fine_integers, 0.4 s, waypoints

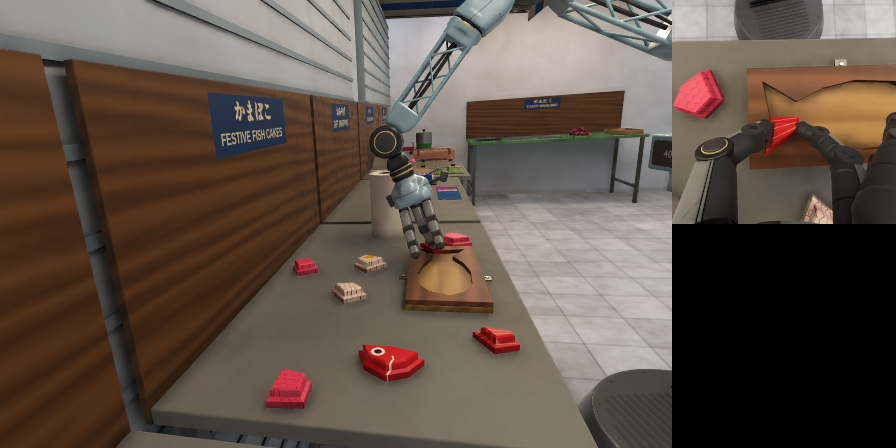R 671 -162 808, -39 13 -91, 30 95 1, 29, tips 0 -26 176, 30 126 155, 0 26 179, -30 126 155. Base. Camera 908 826 1127, 1 -97 -26, -100 0 -7
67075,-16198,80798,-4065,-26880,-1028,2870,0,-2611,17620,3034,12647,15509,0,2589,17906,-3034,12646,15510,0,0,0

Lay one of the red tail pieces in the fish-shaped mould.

67048,-16198,79454,-4064,-26896,-1027,1405,0,-2023,17452,3034,12651,15504,0,1778,17691,-3034,12652,15503,26,0,1
